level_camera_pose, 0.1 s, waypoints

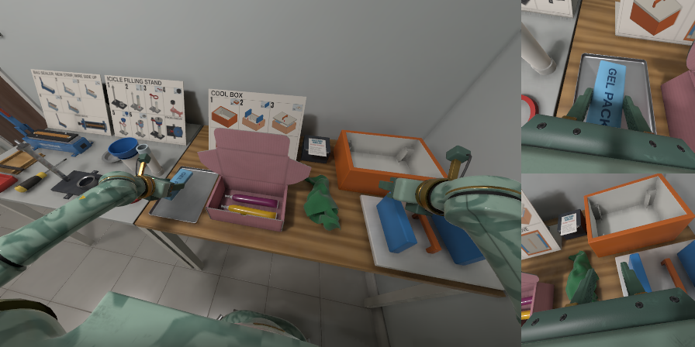R 356 371 279, 14 71 70, 98 1 -20, 45. L -323 511 399, 19 73 65, 95 4 -32, 54. Base. Head 11 49. Camera 588, 0 75 66, 100 0 0
R589593320514571570598501480045 L419628350519573565595504468054 B500500500 E500500

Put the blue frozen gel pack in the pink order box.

R589593320514570570598500480045 L429616343530578555582509443044 B500501500 E502500
